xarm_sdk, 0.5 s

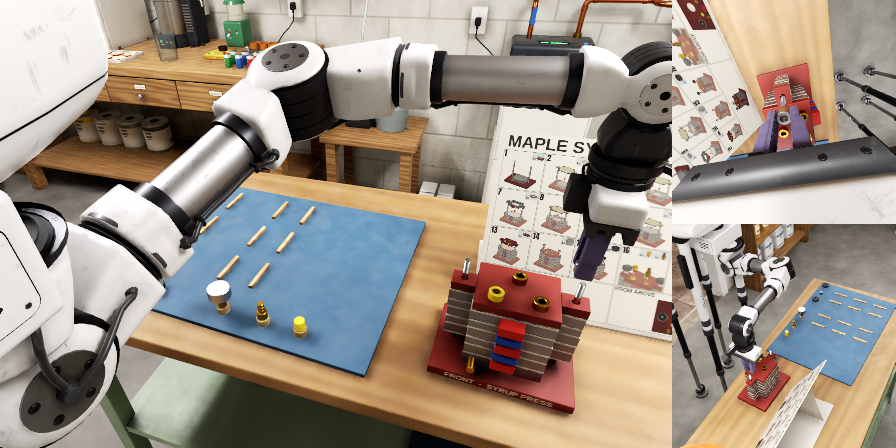R 631 -437 207, 0 1 -100, -100 1 0, 18. Base. Camera 130 -317 567, 76 32 -57, 37 -93 -3
arm.set_servo_cartesian([630.5, -437.3, 207.0, -179.7, 0.4, -90.3])
arm.set_gripper_position(136)
base.move(0.0, 0.0, 0.0)

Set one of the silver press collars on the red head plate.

arm.set_servo_cartesian([630.2, -443.3, 195.9, -179.6, 0.2, -90.3])
arm.set_gripper_position(66)
base.move(-0.1, 0.0, 0.0)
